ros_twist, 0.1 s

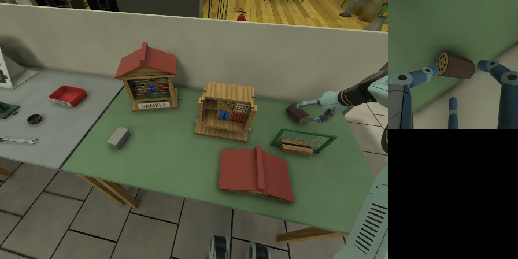R 658 -190 83, 42 23 -88, 76 44 48, 83, tips 0 -38 147, 48 28 146, -48 28 146. Base. Camera 55 224 600, 61 12 -79, 19 -98 0

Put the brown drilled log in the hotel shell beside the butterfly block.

twist: {linear: {x: -0.002, y: 0.006, z: -0.102}, angular: {x: 0.00, y: 0.00, z: 0.00}}
gripper: {position: 0.084}
thumb: {thumb_x: 0.000, thumb_y: 0.000, thumb_z: 0.000}
index: {index_x: 0.000, index_y: 0.000, index_z: 0.000}
middle: {middle_x: 0.000, middle_y: 0.000, middle_z: 0.000}
cmd_vel: {linear: {x: 0.000, y: 0.000}, angular: {z: 0.00}}
